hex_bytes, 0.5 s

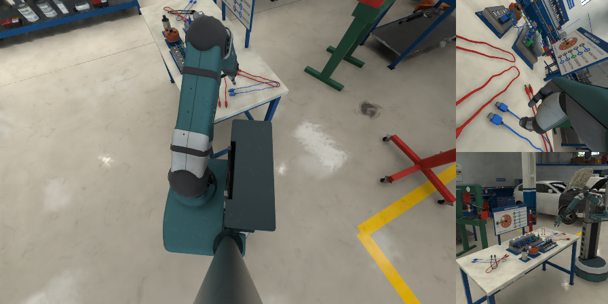R 36 689 766, 25 96 10, -8 -8 99, 15, tips 15 26 125, 16 68 125, 7 43 74. Base. Head -86 66. Camera 1602, 0 91 41, 100 0 0

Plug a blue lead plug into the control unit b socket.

8FE7068F48296B55D3D86800800800800800800800800800800800800800800
